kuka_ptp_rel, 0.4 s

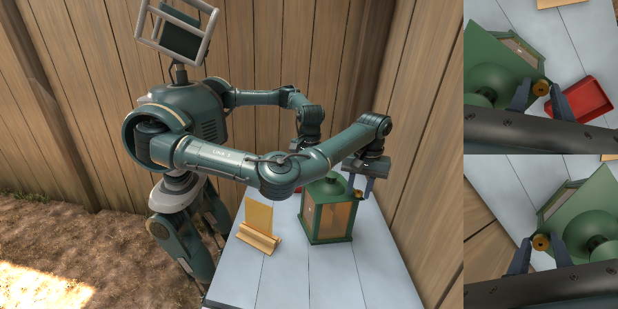R joints 79 8 -68 58 -110 100 150, 577 -56 196, 1 1 -100, -97 25 0, 33. L joints 87 18 -87 97 -93 93 -55, 430 15 197, 1 1 -100, -72 70 0, 33. Torso joints 431. Base. Camera 385 -665 614, -27 85 -45, 96 27 -6

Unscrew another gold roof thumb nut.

R: PTP_REL {A1 1.07, A2 0.30, A3 -2.07, A4 -0.34, A5 2.11, A6 -0.99, A7 -22.58}
R: GRIP(0.0)
L: PTP_REL {A1 -0.28, A2 -0.32, A3 0.37, A4 -0.30, A5 -0.22, A6 0.64, A7 22.40}
L: GRIP(0.2)
